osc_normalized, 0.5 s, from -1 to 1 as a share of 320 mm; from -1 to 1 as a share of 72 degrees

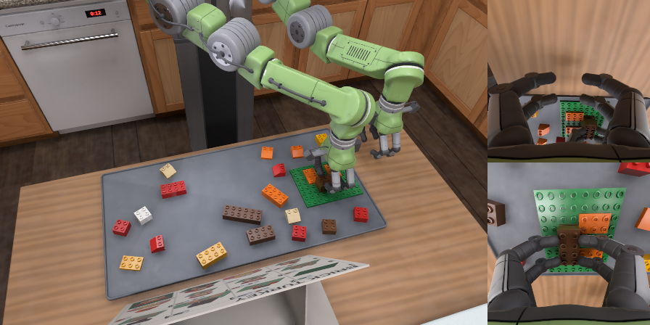R 509 208 34, 0 0 -100, -100 -8 0, 26, tips 19 -20 130, 18 21 130, -18 21 130, -18 -20 130. L 438 358 55, 0 0 -100, 100 8 0, 34, tips 18 25 130, 18 -25 131, -18 -25 131, -18 25 131. Base. Camera 1042 -136 806, -63 13 -76, 20 98 0

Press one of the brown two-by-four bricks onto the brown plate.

[0.000, -0.003, -0.047, -0.001, 0.001, 0.003, 0.83, 0.000, 0.000, 0.000, 0.000, 0.000, 0.000, 0.000, 0.000, 0.000, 0.000, 0.000, 0.000, -0.002, -0.001, 0.001, 0.000, 0.000, 0.000, 0.45, 0.000, 0.000, 0.000, 0.000, 0.000, 0.000, 0.000, 0.000, 0.000, 0.000, 0.000, 0.000, 0.000, 0.000, 0.000]
